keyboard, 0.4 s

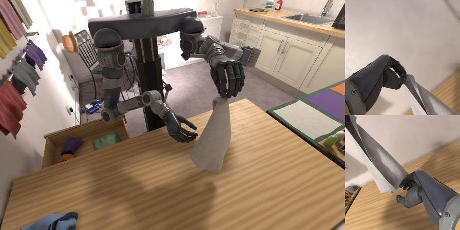R 76 502 449, 88 47 -8, -8 -4 -100, 24, tips 15 27 124, 21 66 125, 4 67 125, -12 67 121, -28 69 110. L 143 277 389, 7 67 -74, -7 74 67, 0, tips 15 -44 121, 20 -58 124, 4 -59 124, -13 -56 122, -27 -58 110. Base. Camera 1449, -2 67 74, 100 3 0

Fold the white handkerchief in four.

R> d21 s4
